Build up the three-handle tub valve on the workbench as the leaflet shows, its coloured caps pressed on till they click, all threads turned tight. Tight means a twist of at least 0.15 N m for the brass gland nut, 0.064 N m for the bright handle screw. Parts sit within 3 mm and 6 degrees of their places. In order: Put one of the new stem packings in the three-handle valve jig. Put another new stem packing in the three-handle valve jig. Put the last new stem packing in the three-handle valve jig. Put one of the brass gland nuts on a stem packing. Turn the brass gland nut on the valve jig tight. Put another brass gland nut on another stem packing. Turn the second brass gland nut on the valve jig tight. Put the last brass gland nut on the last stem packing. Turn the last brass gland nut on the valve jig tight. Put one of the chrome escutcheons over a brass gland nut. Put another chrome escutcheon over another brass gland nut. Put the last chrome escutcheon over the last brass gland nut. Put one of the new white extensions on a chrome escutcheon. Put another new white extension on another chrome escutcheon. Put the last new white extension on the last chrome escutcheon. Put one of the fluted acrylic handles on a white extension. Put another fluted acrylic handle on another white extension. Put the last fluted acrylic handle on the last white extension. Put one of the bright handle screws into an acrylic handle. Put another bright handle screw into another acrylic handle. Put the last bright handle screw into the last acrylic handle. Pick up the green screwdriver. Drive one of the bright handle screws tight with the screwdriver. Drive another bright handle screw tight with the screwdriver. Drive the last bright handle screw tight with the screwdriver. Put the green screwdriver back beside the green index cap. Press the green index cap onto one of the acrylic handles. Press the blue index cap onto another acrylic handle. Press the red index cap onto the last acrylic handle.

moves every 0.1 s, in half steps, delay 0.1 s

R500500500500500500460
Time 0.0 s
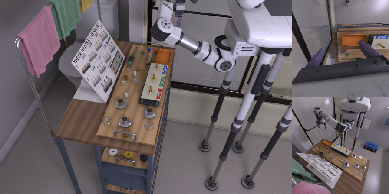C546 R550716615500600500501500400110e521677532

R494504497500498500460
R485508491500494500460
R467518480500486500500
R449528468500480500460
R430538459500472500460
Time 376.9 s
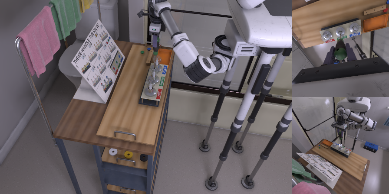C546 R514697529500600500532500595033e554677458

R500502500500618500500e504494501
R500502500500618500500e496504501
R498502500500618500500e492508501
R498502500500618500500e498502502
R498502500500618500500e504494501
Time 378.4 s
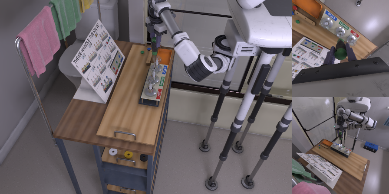C546 R513698529500600500558500419032e555675458

hold
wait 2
R500500500500490500500
R500500500500482500500
R500492500500486500500
R500482498500494500500
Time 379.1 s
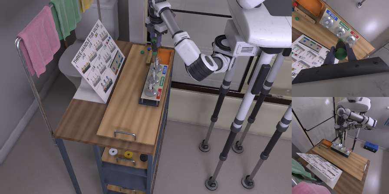C546 R513698529500600500564500423032e556675458

R498478491500494500500
R495482481500488500500
R493490462500480500500
R490496443500472500500
R486500430500466500500e543500475
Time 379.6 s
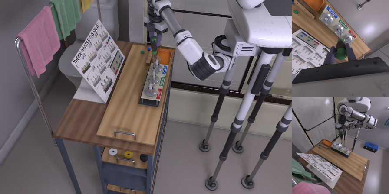C546 R512694524500600500572500431032e559673457

R485500426498464500500
R486498430498466502500
R487498439500470502500
R490500453500478500500
R495500471500478500500
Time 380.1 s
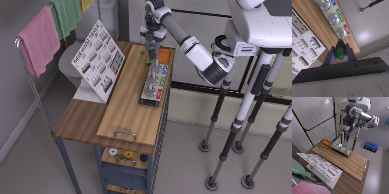C546 R509693507500600500589500454032e568673452

R498498487500448500500
R498498498500410500500e519476506
R500498500500390500500e509486504
R500500500500386500500e500500500
R500500500500384500500e498502500
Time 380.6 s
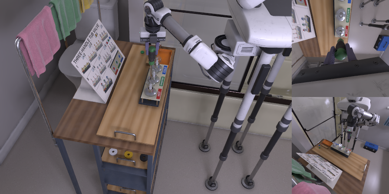C546 R508693504500600499599500516032e572670452

R500500500500384500500e500500500
R500500500500384500500e500500500
R500500500500384500500e502500500
R500500500500384500500e500500500
R500500500500384500500e500498500
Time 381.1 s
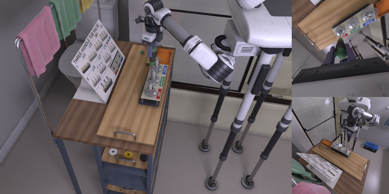C546 R508694504500600500538500592032e572670452

R500500500500384500500e500500500
R500500500500384500500e502500500
R500498500500382500500e500500500
R500498500500390500500e496502499
R500500500500428500500
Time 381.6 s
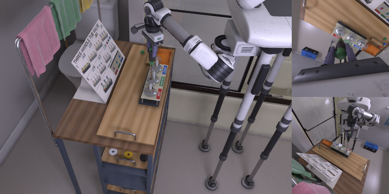C546 R508693504500600500441500581032e573670452

hold
hold
hold
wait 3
R502506502498498500500e496506497
R502512502
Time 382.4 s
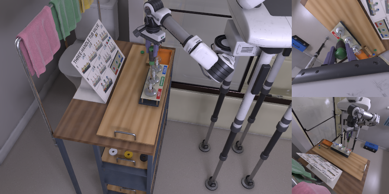C546 R508694504500600500426500567032e573670452

R500516502
R500514500500508500500
R500510500500546500500
R500506500500588500500e481530490
R500506498500614498500e485524493
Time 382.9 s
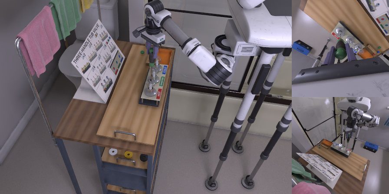C546 R508696505499600499440500580032e571673451

R500506498500618498500e497512495
R500506498500620500500e502504498
R500506500500620498500e504498501
R500506498498620498500e500500500
R500506498498620500500e498504498
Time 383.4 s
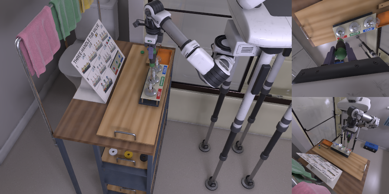C546 R508696504500600500536501593032e570676450

R500506498498620500500e500502498
R498506498498620498500e502498500
R498506498498618498500e500500500
R498506498498618500500e498504500
R498506500500620500500e502498500
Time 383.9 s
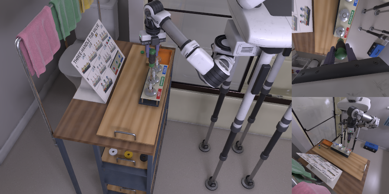C546 R508696504500600500599500517032e569676450

R498506500498620500500e494506499
R498506500498620500500e492510499
R498506500500620500500e498506498
R498506500500620498500e502498500
R498506500498620500500e500500500
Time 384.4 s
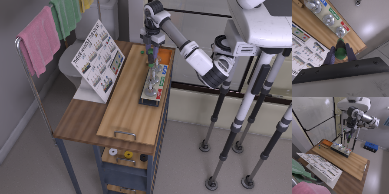C546 R508696504500600500565500424032e569677450

R500506500498620500500e498504500
R500506500498620500500e502500498
R500506500498618500500e491514496
R498506500498612500500e476530496
R498506500498574498500
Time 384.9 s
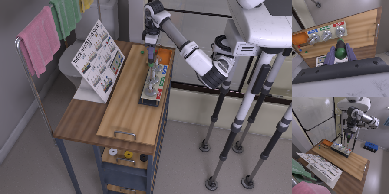C546 R508696505499600499469499405032e568677450

R498506498500532498500
hold
hold
R500506500498500500500
R500502500498496500500
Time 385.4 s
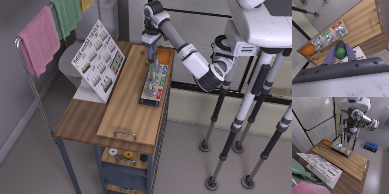C546 R508696504500600500448500415032e565681449

R500494500498488500500
R500488498500462500500e517472505
R500490498500426500500e533454508
R500494500500398500500e543444512
R500498500500388500500e529462509
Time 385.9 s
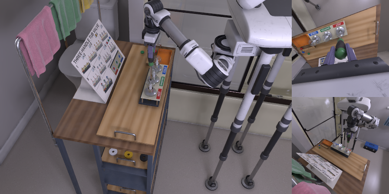C546 R508695504500600499482499402032e568676450

R500498500500386502500e511484504
R500500500500388500500e504496501
R500500500500388500500e500500500
R500500500500386500500e498506498
R500500500500386502500e500502498
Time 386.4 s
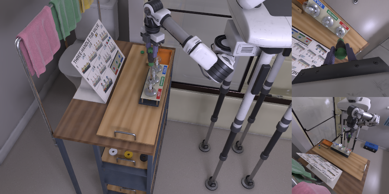C546 R508695504500600499572499430032e572671452

R502500500500386500500e504498499
R502498500500386500500e504496501
R502500500500386500500e502502498
R500500500500386502500e500502498
R500500500500386502500e500502498
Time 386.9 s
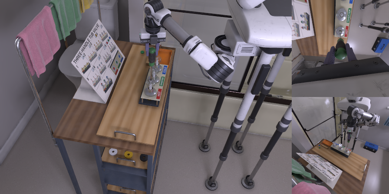C546 R508695504500600499597500522032e572671452

R500498500500386500500e500500500
R500500500502386500500e500502500
R500500500500386500500e504496501
R500500500500386500500e502496500
R502498502500386500500e498500500
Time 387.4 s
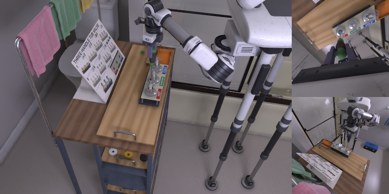C546 R508695504500600499534501594032e573671451

R500500502500386502500e498502500
R500500500500386500500e502498502
R500500500500386500500e502498502
R500500500500386500500e496504499
R498500500500386500500e500498500
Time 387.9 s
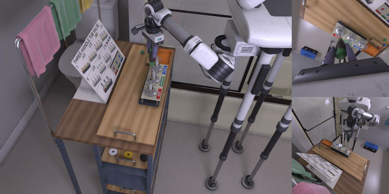C546 R508695504500600499440500580032e573670452

R498502500500410500500e504494501
R500508500500452500500
R502512500500510500500
R500508500500564500500
R500504500500600500500e469540490
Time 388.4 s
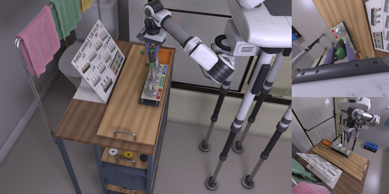C546 R508696504500600500413500550032e573671451

R500502500500614500500e479528494
R500502500500616500500e494510497
R500502500500618500500e504498501
R500502500500616500500e504498501
R500502498500616500500e500502498
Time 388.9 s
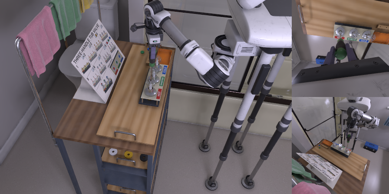C546 R508696504500600499494501600032e569676450

R500502498500616500500e500500498
R500502498500616500500e504496501
R500502500498616500500e504496503
R498502500498616500500e496504499
R498502498498616500500e494504499
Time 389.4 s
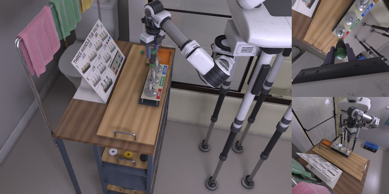C546 R509696504500600499581501558032e570676450

R498502498500616500500e496504499
R500502498500616500500e500502500
R498502500498614500500e500498502
R498502500498614500500e502494502
R498502500498616500500e502494502
